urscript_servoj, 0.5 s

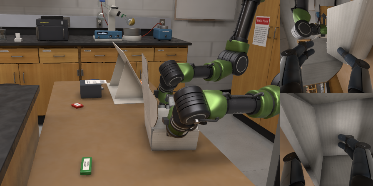R joints -28 7 87 -39 -111 -68, 469 -97 21, 5 -3 -100, 4 100 -2, 60, tips 0 -39 145, 12 38 147, -12 38 146. L joints 15 7 88 43 -102 -103, 493 123 145, -2 -99 -13, 9 13 -99, 61, tips 0 38 145, 12 -40 147, -12 -39 147. Torso joints 638. Base. Camera 692 947 464, -12 -95 -29, -99 11 3
servoj([-0.4830, 0.1293, 1.5205, -0.6853, -1.9314, -1.1913]) # right
rq_move(133) # right
set_thumb([0.000, -0.039, 0.145]) # right
set_index([0.012, 0.038, 0.147]) # right
set_middle([-0.012, 0.038, 0.146]) # right
servoj([0.2694, 0.1208, 1.5365, 0.7444, -1.7750, -1.7994]) # left
rq_move(132) # left
set_thumb([0.000, 0.038, 0.145]) # left
set_index([0.012, -0.040, 0.147]) # left
set_middle([-0.012, -0.039, 0.147]) # left
set_torso([0.638])
set_base([0.000, 0.000, 0.0000])

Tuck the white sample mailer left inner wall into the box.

servoj([-0.4953, 0.1332, 1.4828, -0.7023, -1.9221, -1.1652]) # right
rq_move(120) # right
set_thumb([0.000, -0.038, 0.146]) # right
set_index([0.012, 0.052, 0.148]) # right
set_middle([-0.012, 0.039, 0.147]) # right
servoj([0.1647, -0.0051, 1.6983, 0.4420, -1.6841, -1.7375]) # left
rq_move(128) # left
set_thumb([0.000, 0.043, 0.146]) # left
set_index([0.012, -0.038, 0.147]) # left
set_middle([-0.012, -0.038, 0.147]) # left
set_torso([0.637])
set_base([0.000, 0.000, 0.0001])
